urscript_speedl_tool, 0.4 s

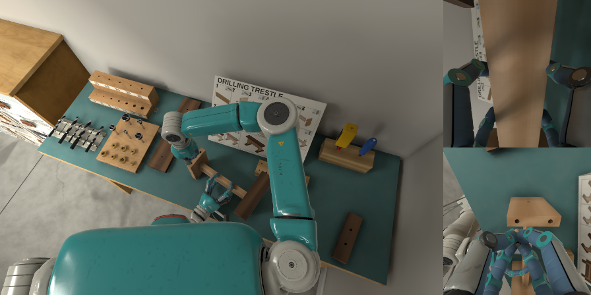R -172 829 367, 1 100 0, 99 -1 16, 1, tips 0 -6 122, 7 0 122, 0 8 123, -7 0 123. L -51 953 311, 61 -1 80, 56 71 -42, 78, tips 0 48 122, 44 0 123, 0 -43 122, -49 0 122. Base. Camera 1025, -6 90 44, 100 7 0

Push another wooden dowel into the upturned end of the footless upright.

speedl(in_tool([-0.001, -0.001, 0.004, 0.00, 0.00, 0.00]), a=5) # right
rq_move(255) # right
set_thumb([0.000, 0.000, 0.000]) # right
set_index([0.000, 0.000, 0.000]) # right
set_middle([0.000, 0.000, 0.000]) # right
set_ring([0.000, 0.000, 0.000]) # right
speedl(in_tool([0.005, -0.004, 0.000, 0.00, 0.00, 0.00]), a=5) # left
rq_move(128) # left
set_thumb([0.000, 0.000, 0.000]) # left
set_index([0.000, 0.000, 0.000]) # left
set_middle([0.002, 0.000, 0.000]) # left
set_ring([0.000, 0.000, 0.000]) # left
set_base([0.000, 0.000, 0.000])
